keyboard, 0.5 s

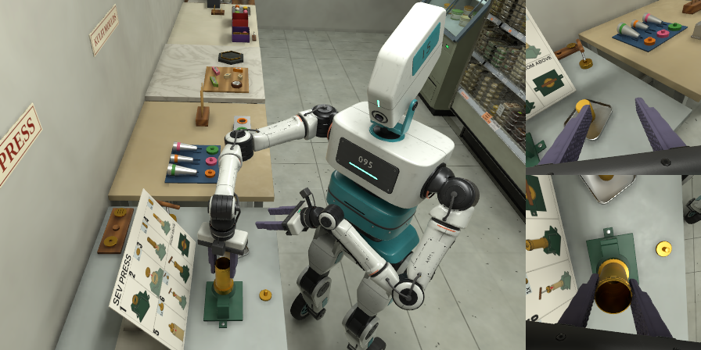R -66 944 701, 0 100 0, 97 0 -26, 47. L 61 957 934, -72 52 45, 53 1 84, 70. Base. Camera 1103, 3 63 77, 100 -5 0

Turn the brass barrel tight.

R> e23 x10
